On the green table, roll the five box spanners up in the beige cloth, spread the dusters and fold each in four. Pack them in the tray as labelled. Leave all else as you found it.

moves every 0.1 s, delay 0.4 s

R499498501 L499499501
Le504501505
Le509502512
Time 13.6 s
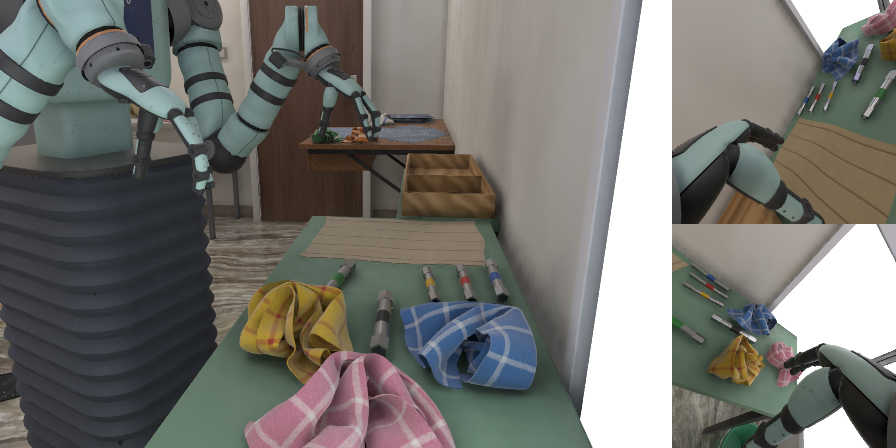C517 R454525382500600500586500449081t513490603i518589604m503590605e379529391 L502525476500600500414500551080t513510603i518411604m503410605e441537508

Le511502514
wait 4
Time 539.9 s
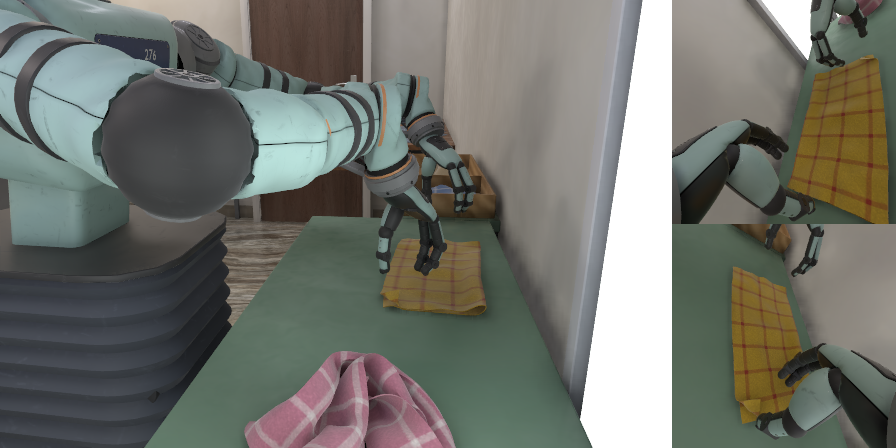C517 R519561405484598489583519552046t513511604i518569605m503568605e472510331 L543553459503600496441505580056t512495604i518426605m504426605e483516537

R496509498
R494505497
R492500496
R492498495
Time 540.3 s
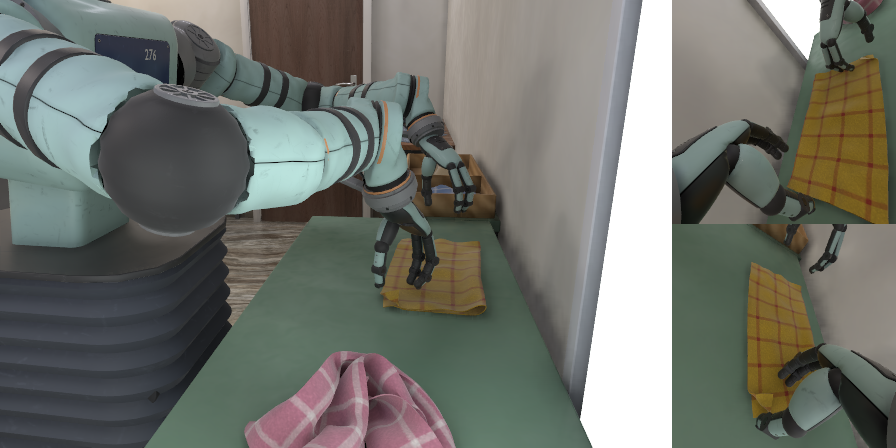C517 R517565404483598488581521554046t513511604i518569605m503568605e471512331 L543553459503600496441505580056t512495604i518426605m504426605e483516537

R492499495
R492499495
R492499495
R491498496
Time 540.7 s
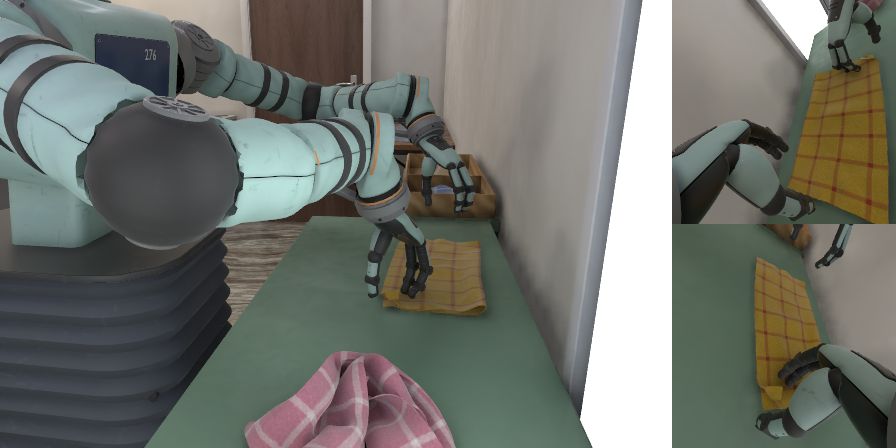C517 R514567402483598488581521554046t513511604i518569605m503568605e470513329 L542553459503600496441505580056t512495604i518426605m504426605e483516537

R491498496
R492499495
R493499496
R495498498
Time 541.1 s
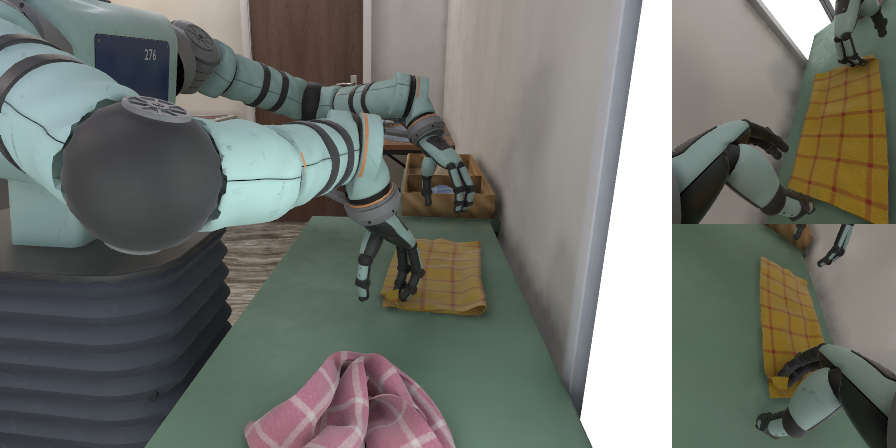C517 R511567401483598488581521554046t513511604i518569605m503568605e468513326 L543553459503600496441505580056t512495604i518426605m504426605e483516537

L499498500
hold
hold
R499499500
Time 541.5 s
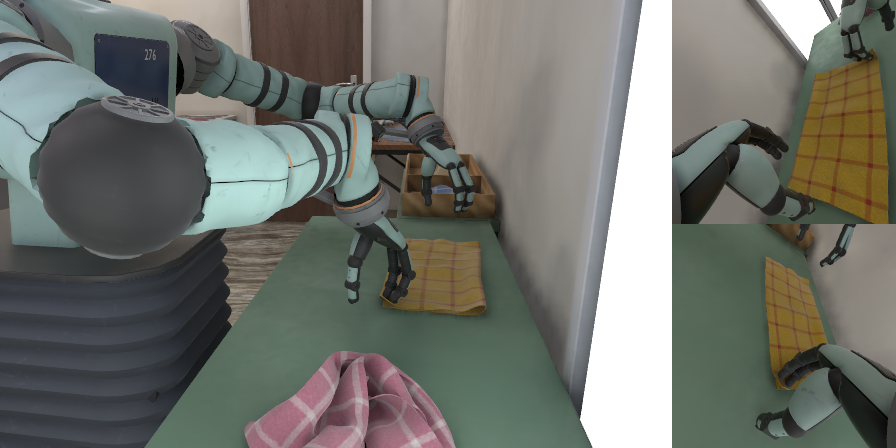C517 R509567399483598488581521554046t513511604i518569605m503568605e466513324 L543553459503600496441505580056t512495604i518426605m504426605e483516537

R499500499
R498501499
R498502500
R499502500
R498502499
hold
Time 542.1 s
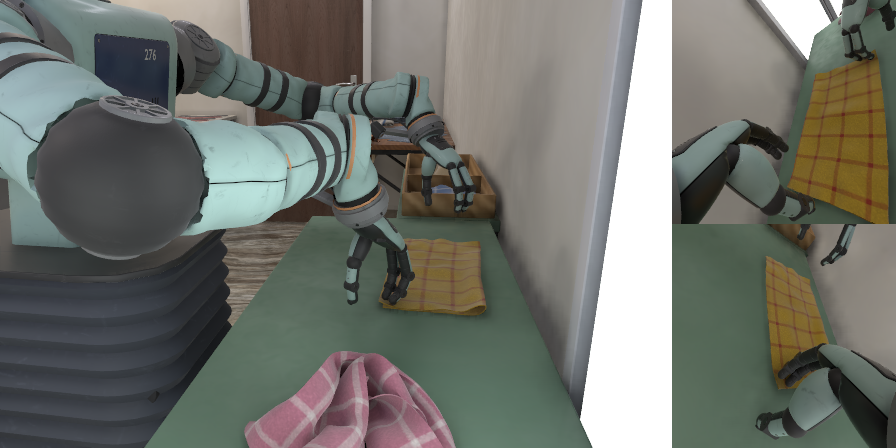C517 R509567399483598488581521554046t513511604i518569605m503568605e466513324 L543553459503600496441505580056t512495604i518426605m504426605e483516537

hold
hold
Rm501501501
hold
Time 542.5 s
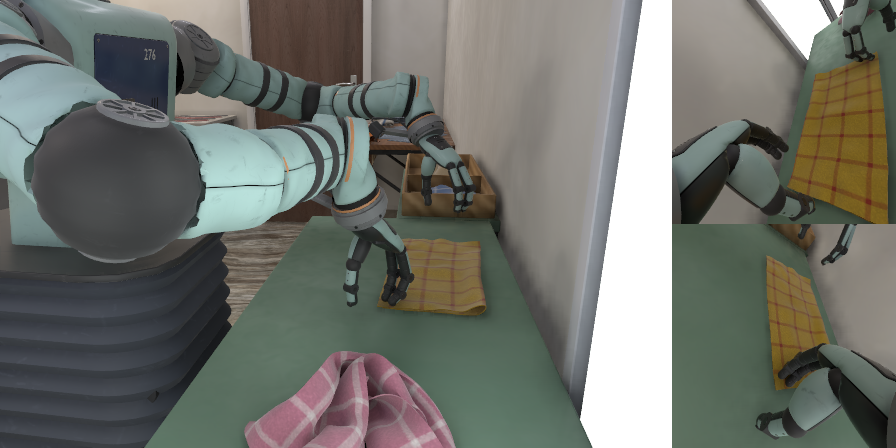C517 R509568399483598489581520554045t513511604i518568605m503568605e465513324 L542553459503600496441505580056t512495604i518426605m504426605e483516537

hold
R497494499500500500500
R496487498501499499500
R496482498
R497481497501500499500
R500481487502499497500m499500499
R502482477503498496500
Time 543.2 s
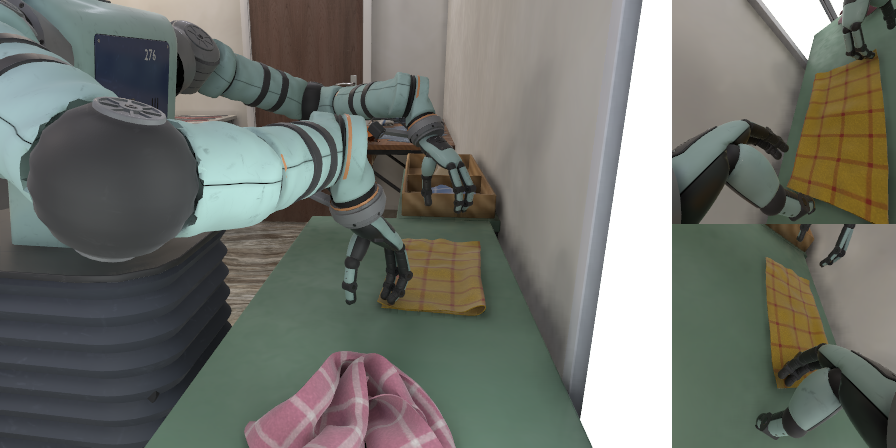C517 R508564399484598489581519555046t513510604i518569605m504569606e465512323 L543553459503600496441505580056t512495604i518426605m504426605e483516537

R503483473503498496500
R504483472503498496500
R505483473503498496500
R504485475503498496500
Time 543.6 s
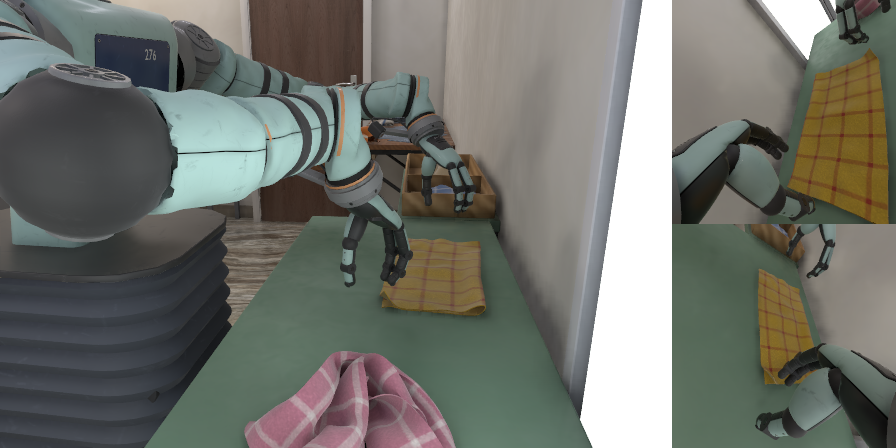C517 R509557392489599492581513557046t513510604i518569605m503569605e461507317 L543553459503600496441505580056t512495604i518426605m504426605e483516537

R502491485
R500496495
hold
hold
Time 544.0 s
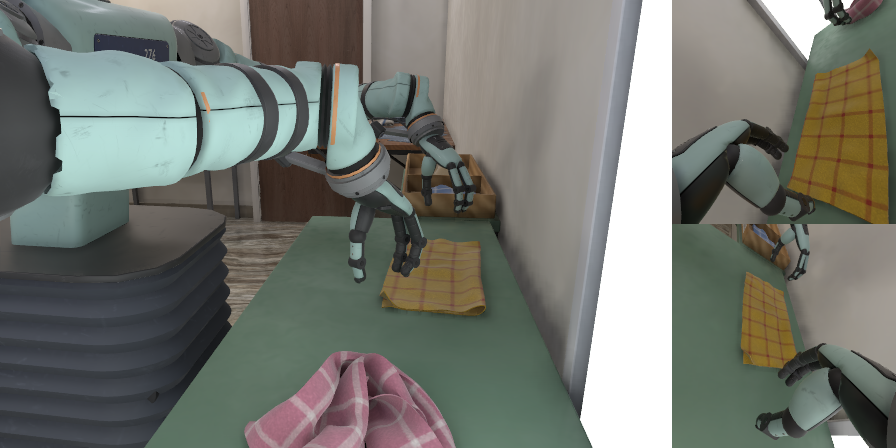C517 R511550381495600497580506560046t513510604i518569605m503569605e451502309 L542553459503600496441505580056t512495604i518426605m504426605e483516537

hold
hold
R498499501
hold
hold
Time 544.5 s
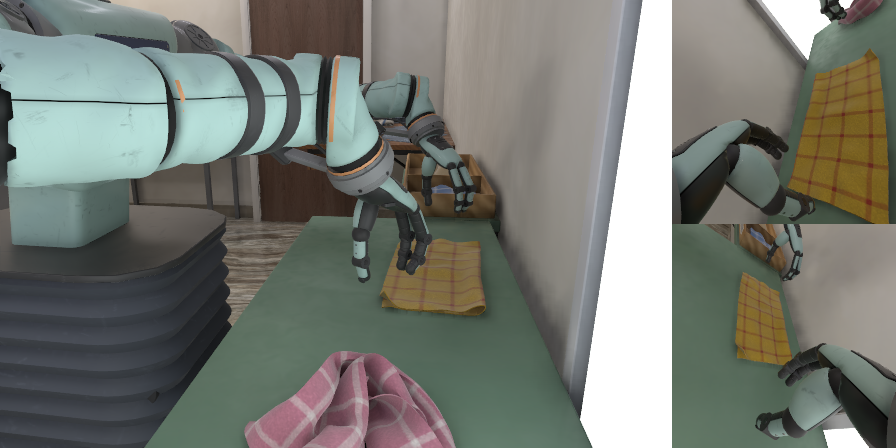C517 R511550380495600497580506560046t513510604i518569605m503569605e450501308 L543553459503600496441505580056t512495604i518426605m504426605e483516537

hold
L497499493500507500500
L495500486501514500500
L495501484501515500500
L495501484501515500500
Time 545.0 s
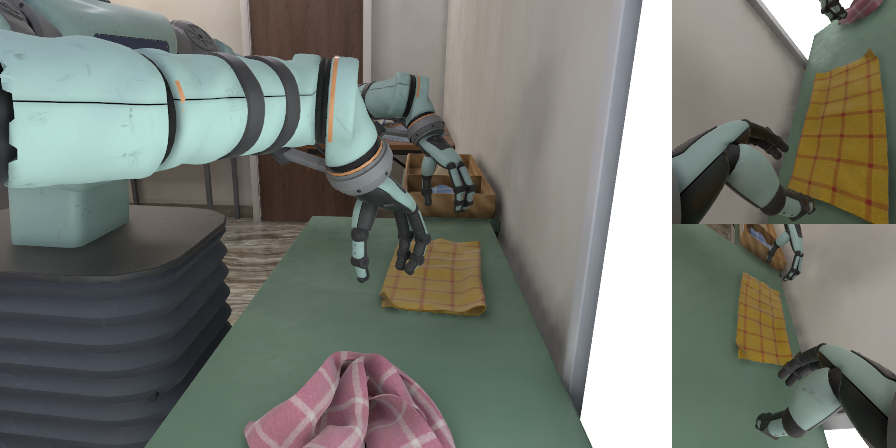C517 R511550381495600497580506560046t513510604i518569605m503569605e450501308 L542553458503600496442505581056t512495604i518426605m504426605e483516537

L495500484501515500500
L495500484501515500500
L495500484501515500500
L494501484501515501500
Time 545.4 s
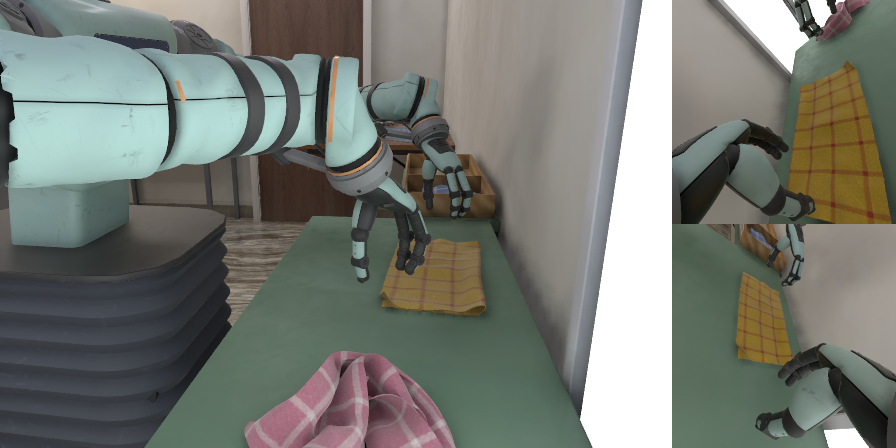C517 R511550381495600497580506560046t513510604i518569605m503569605e451501308 L541554451502600497463503593056t512495604i518426605m504426605e487517532

L495501483501515501500
L495500484501515500500t500501500i500499500m500499500
L495500484501515500500
L495502484500514500500
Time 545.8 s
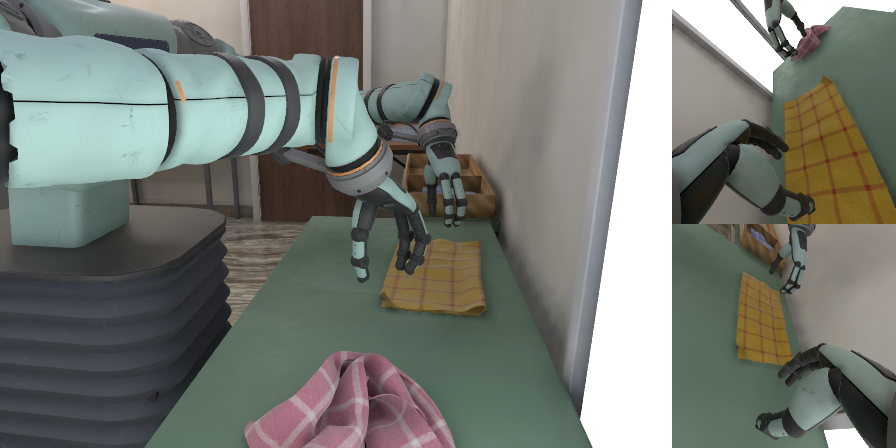C517 R511550381495600497580506560046t513510604i518569605m503569605e450501308 L539555445501600498483502598056t512495604i518426605m504426605e491518525

L495507486500513500500
L495513487500511500500
L495517487500510500500
L495516488500510499500
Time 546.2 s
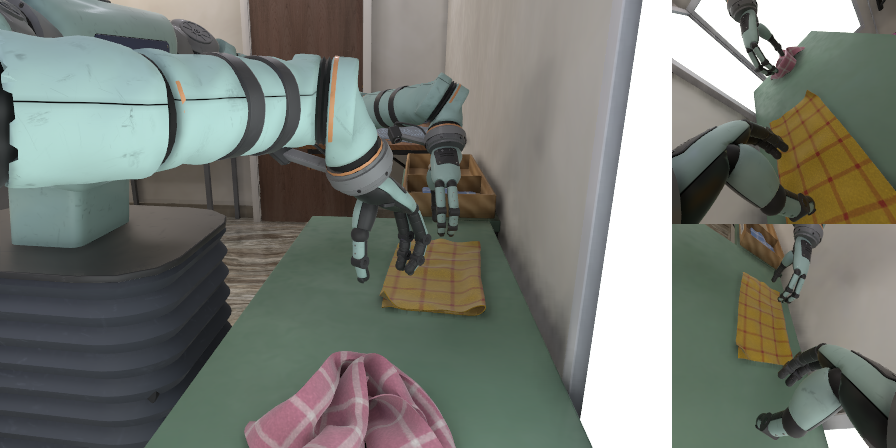C517 R511550380495600497580506560046t513510604i518569605m503569605e450501308 L537556437500600499506501600057t512496604i518426605m504425605e495518517

L496508493500506499500
L498501499
L499499501
L499498501500500500500
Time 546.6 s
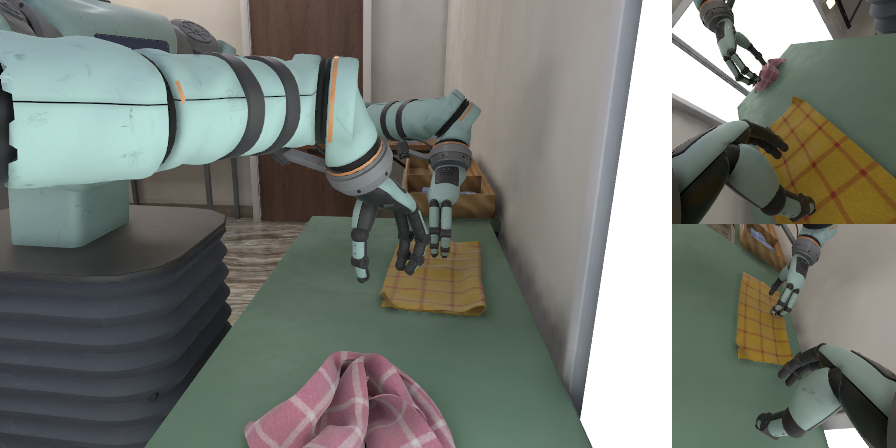C517 R511550380495600497580506560046t513510604i518569605m503569605e450501308 L535563432500600500523500597058t512496604i518426605m504425605e496522509

hold
L499499500
L500503500
L500507500
L499509500
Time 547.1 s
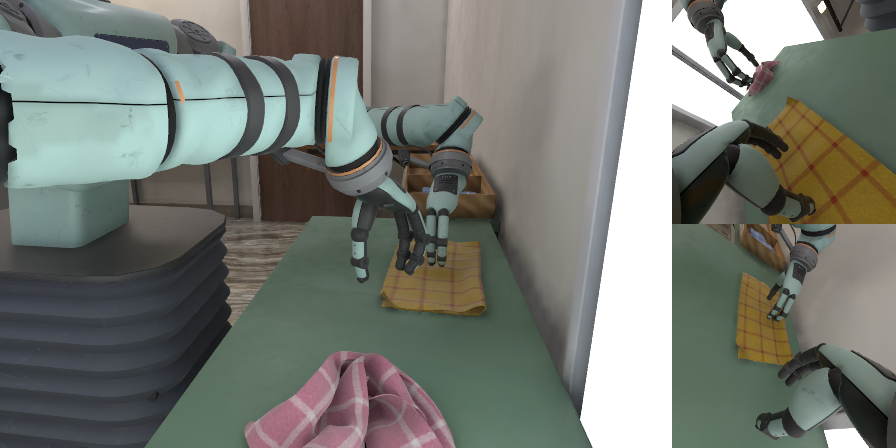C517 R511550380495600497580506560046t513510604i518569605m503569605e450501308 L535564431500600500524500597058t512496604i518426605m504425605e496522508

L499508500
L499504500
hold
hold
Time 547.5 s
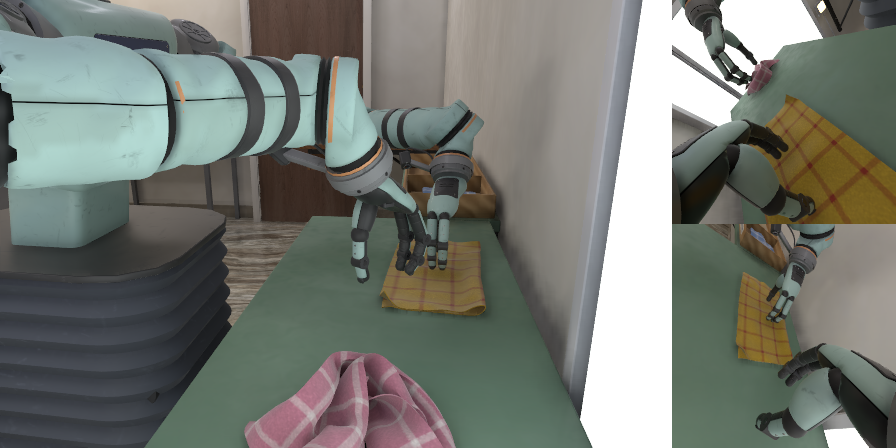C517 R511550380495600497580506560046t513510604i518569605m503569605e450501308 L535566431500600500524500597058t512496604i518426605m504425605e495524507

hold
hold
hold
L500498502
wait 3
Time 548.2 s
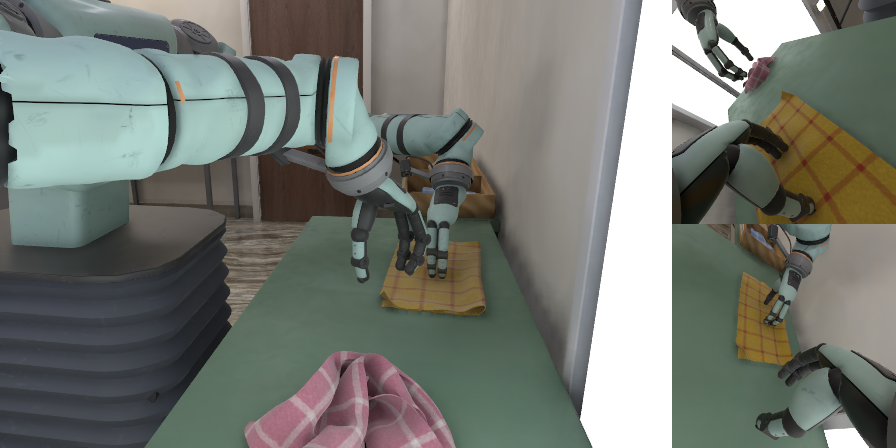C517 R511550380495600497580506560046t513510604i518569605m503569605e450501308 L535568431500600500524500597058t512496604i518426605m504425605e495525507

L499499501
L499500501
L499500500
L499500500
L499501501
L499502501
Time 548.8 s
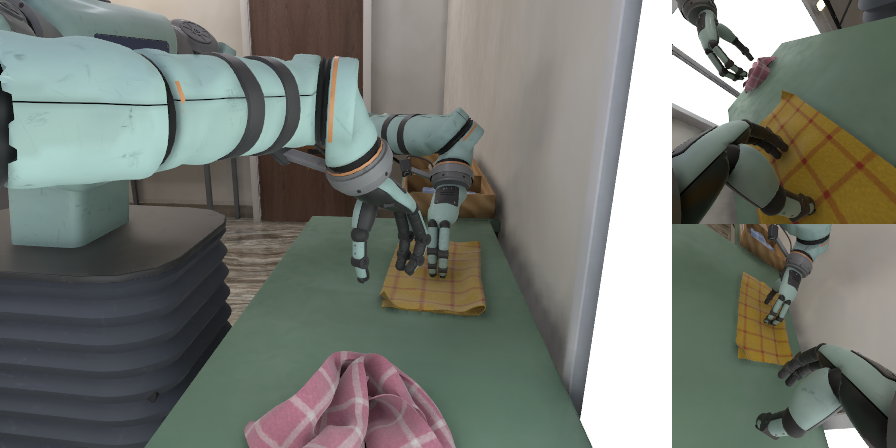C517 R511550380495600497580506560046t513510604i518569605m503569605e450501308 L536568431500600500524500597058t512496604i518426605m504425605e495525507

L499502500t500496500i500502500m500501500
Lt501491500i500506500m500503500
Lt501485500i500509500m500504500
L499501501m500505500
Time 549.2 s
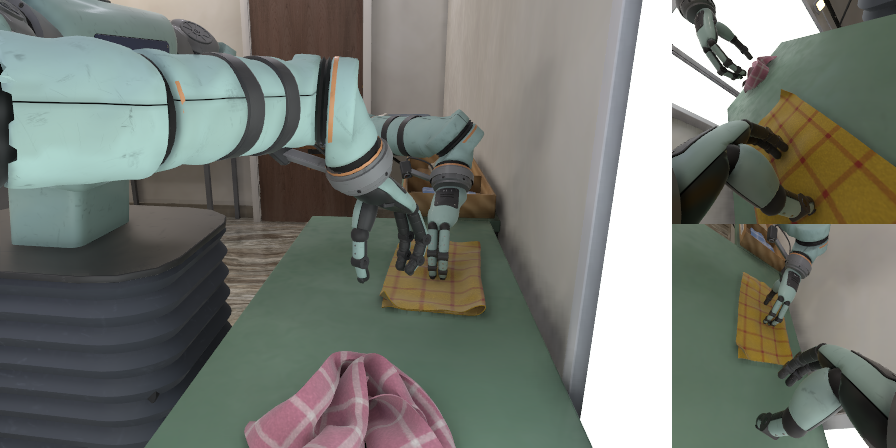C517 R511550380495600497580506560046t513510604i518569605m503569605e450501308 L536569431500600499524501597058t512496604i518426605m504425605e495525507

Lt501488499i500508500m500505500
Lt500493499m500505500
L499502500t500497500i500503500m500503500
L499501500t500503500i500499500m500501500
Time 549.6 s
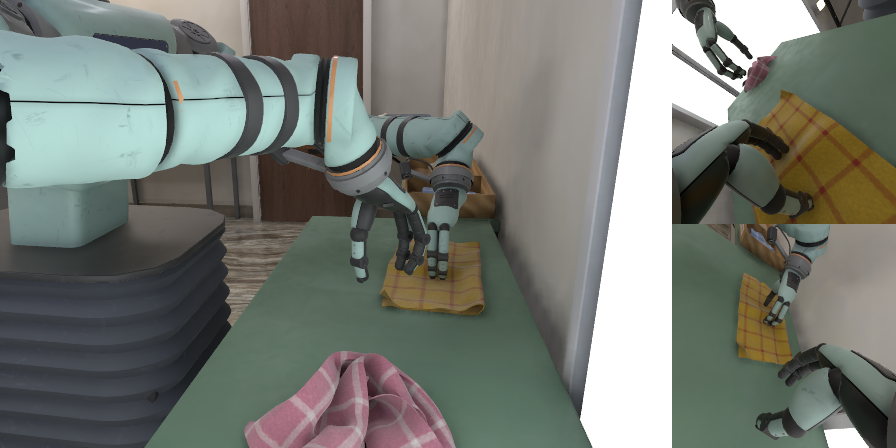C517 R511550380495600497580506560046t513510604i518569605m503569605e450502308 L536569431500600500524500597046t513489604i518431605m504428605e495525507

Lt500507501i500496500m500498501
Lt500508500
Lt500509500i500495500m500497500
Lt500508500
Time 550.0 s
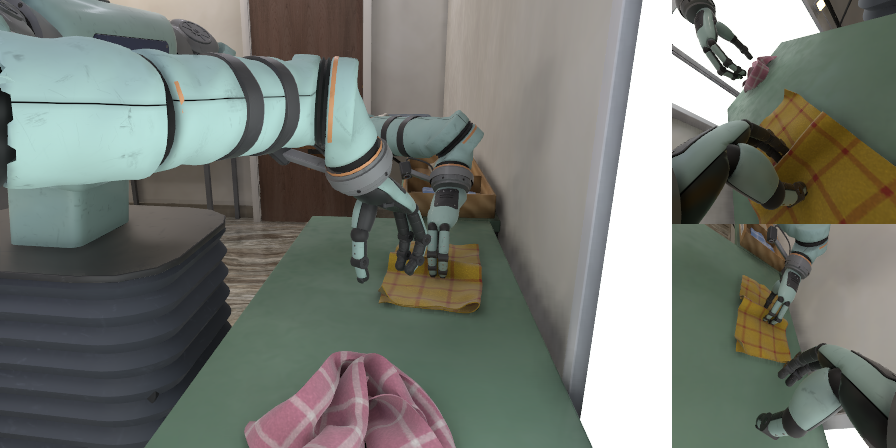C517 R511550380495600497580506560046t513510604i518569605m503569605e450502308 L535569431500600499524501597034t513482604i518436605m504433605e495525507

Lt500506500i500497500
Li500497500
Lt500496500i500502500m500500501
L499502501t500489500i500506500m500503500
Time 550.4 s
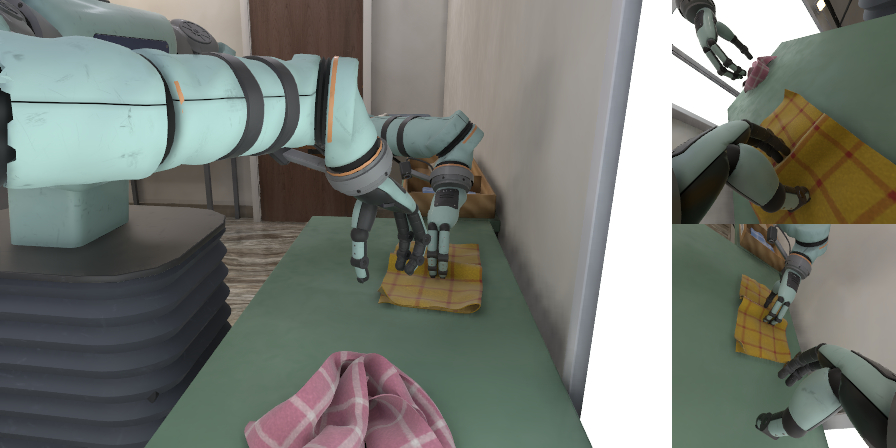C517 R511550380495600497580506560046t513510604i518569605m503569605e450501308 L535569431500600499524501597045t513490604i518432605m504432605e495525507

Lt501482498i500511499m500505499
Lt501480497i500512498m500506499
L499501500t502482496i500511498m500507499
Lt501492499i500506499m500505500
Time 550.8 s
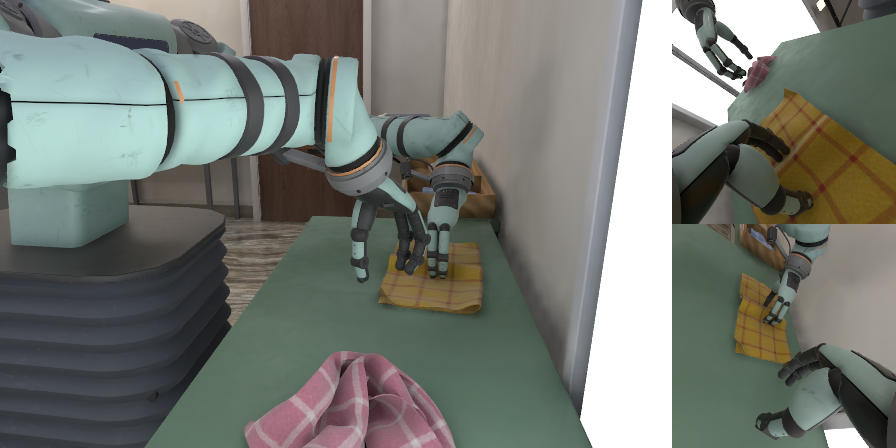C517 R511550380495600497580506560046t513510604i518569605m503569605e450501308 L535569431500600499524501597044t513489604i518433605m504432605e495525507

L499501501t500499500
Lt499507502i500497501m500499501
L499501501t499513503i500493502m500497502
Lt499514503i500492502m500496502
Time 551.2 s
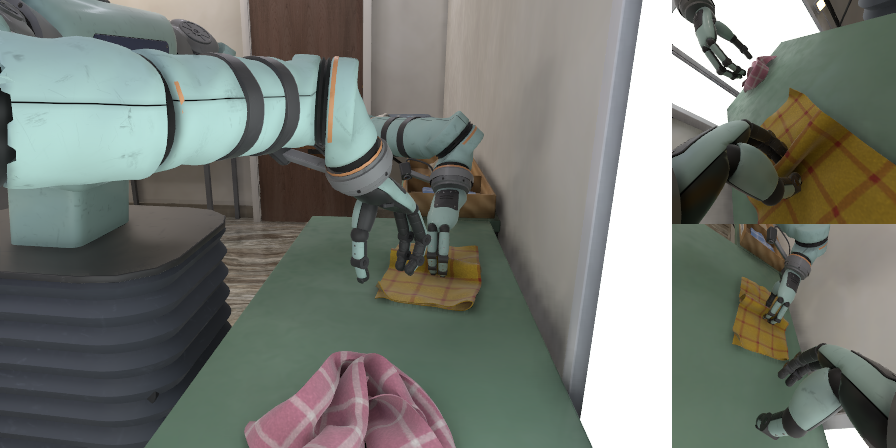C517 R511550380495600497580506560046t513510604i518569605m503569605e450502308 L535570430500600500524501597014t514469601i518445603m504440604e495525507

Lt499513502i500492502
Lt499511501i500493501m500496501
L499502501t500510501
Lt500508500i500495500
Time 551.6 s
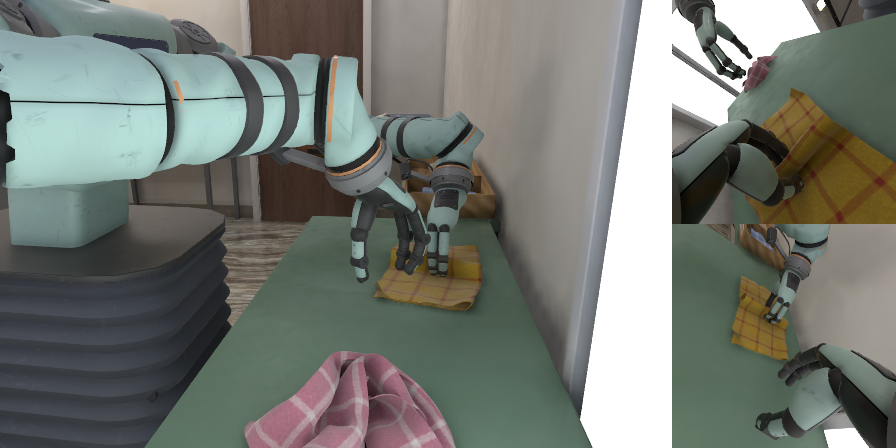C517 R511550380495600497580506560046t513510604i518569605m503569605e450501308 L535569430500600499524501597025t513478604i518441605m504439605e495525507

L499502501i500496500m500498500
Lt500504500
L499501501t500495500i500502500m500501500
Lt501482497i500510498m500506499
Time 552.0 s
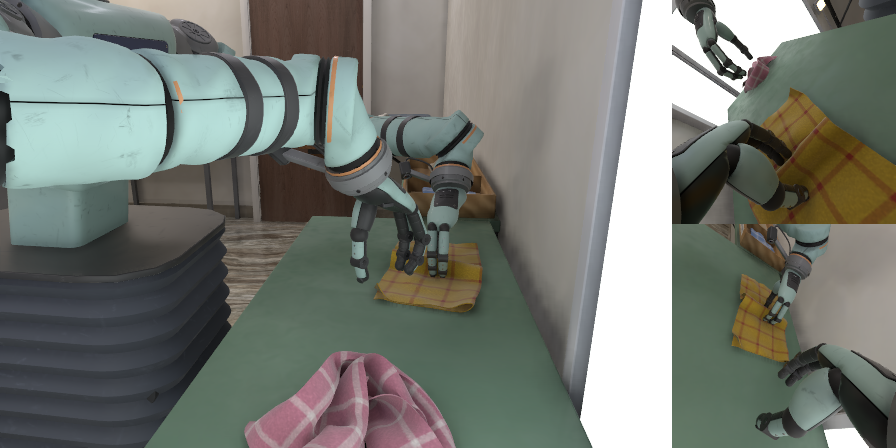C517 R511550380495600497580506560046t513510604i518569605m503569605e451502308 L535569430500600500524501597037t512486605i518436605m504436605e495525507

Lt503470492i500518496m500510498
Lt503469489i500520494m500511497
L499501500t502481493i499514496m500509498
Lt500496500i499505499m500504500
L499500500t500501501i500503500m500501501
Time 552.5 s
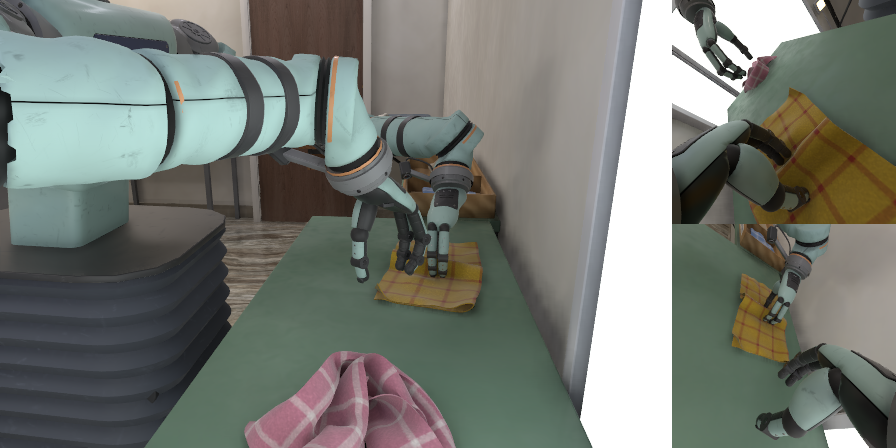C517 R511550380495600497580506560046t513510604i518569605m503569605e450501308 L535570430500600500524500597017t513473602i518445604m504441604e495525507

L499501500t499503502i500501501m500500501
Lt499504502i500500501m500500501
L499502501t499505502i500499501
Lt499505502i500498501m500499501
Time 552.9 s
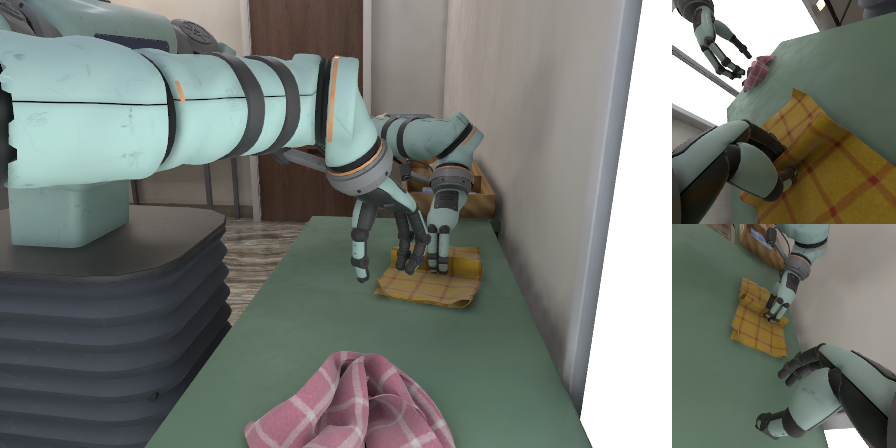C517 R511550380495600497580506560046t513510604i518569605m503569605e450501308 L535570430500600500524500597002t514464600i517451603m504448603e495525506

Li500497502
Lt500505502m500498502
Li501496502
Lm500499501
Lt500500501i500499500m500500501
L499502501t500496499i500502500m500502500
L499501501t500492498i500504499m500503500
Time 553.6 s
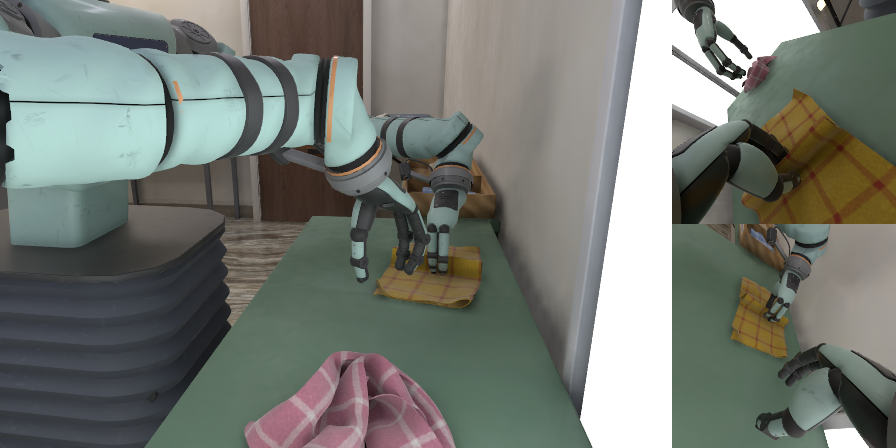C517 R511550380495600497580506560046t513510604i518569605m503569605e451501308 L535570430500600499524501597006t513469603i518451604m504449604e495525506

Lt500493498
L499500501t501494498i500504499m500502500
Lm500502500
Lt500494498
Lt500493498i500504499
L499501501m500502500
Li499505498m500502499
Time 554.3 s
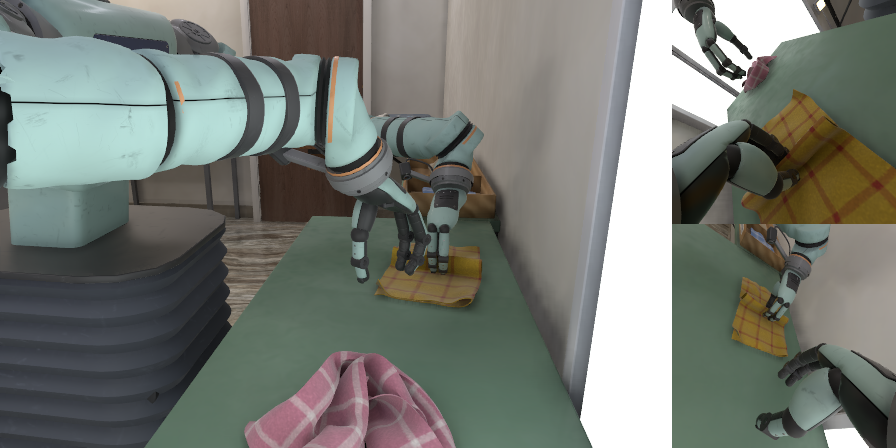C517 R511550380495600497580506560046t513510604i518569605m503569605e450501308 L535569430500600499524501597001t513467603i518453604m504452604e495525506

Lm500503499
Lt500492497
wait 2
L499495501
L499489502
L499485502501499499500
L499483501
L498483501500500500500
L499484501
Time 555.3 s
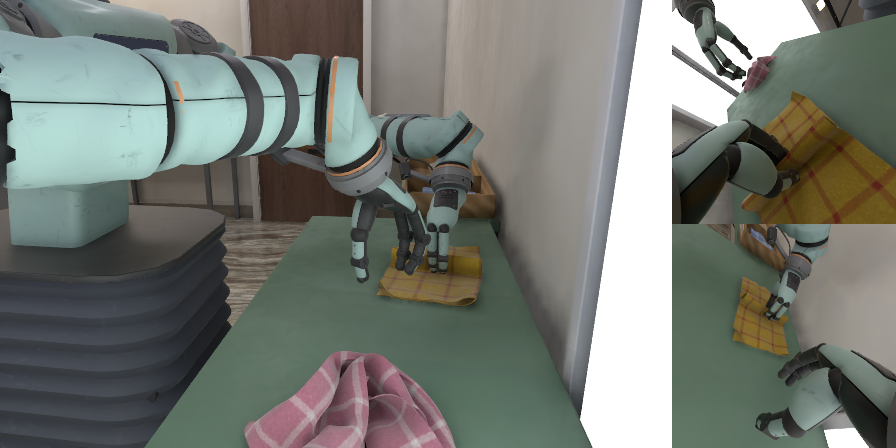C517 R511550380495600497580506560046t513510604i518569605m503569605e450501308 L535568430500600500524500597001t513466603i517453604m504453604e495524507

L499485501
L499485501
L499482501
L499478500500499500500
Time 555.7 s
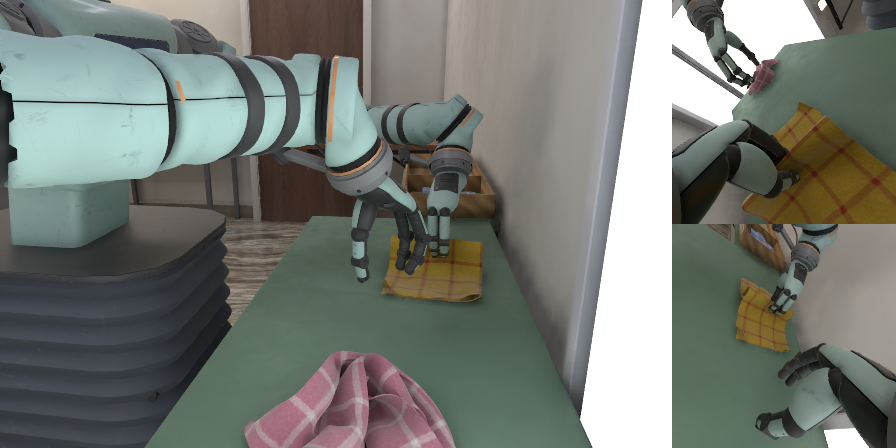C517 R511550380495600497580506560046t513510604i518569605m503569605e450501308 L535561431500600500523499597001t513466603i517453604m504453604e497521508

L499477500500498500500
L499478500
L499478501500499500500
L500478501500498500500
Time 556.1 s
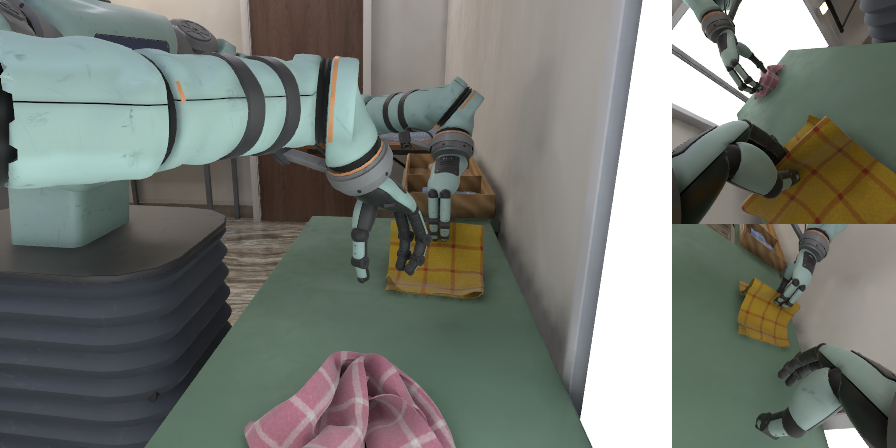C517 R511550380495600497580506560046t513510604i518569605m503569605e450501308 L535555431501600500523499597001t513466603i517453604m504453604e498517509

L499478500
L499478499500498500500
L501483497499493500500
L503487495498488500500
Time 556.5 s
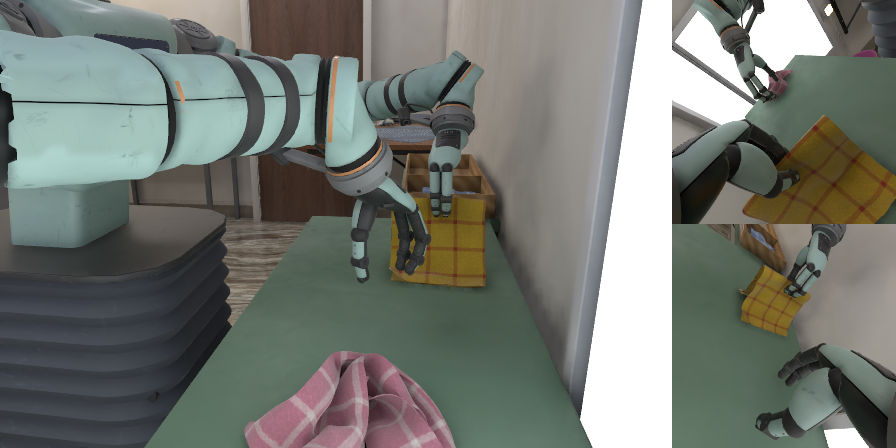C517 R511550380495600497580506560046t513510604i518569605m503569605e450501308 L535545431501600501521499598001t513466603i517453604m504453604e500512510

L503488494497485500500
L503488493497485500500
L503489493497485500500
L503490492498485500500
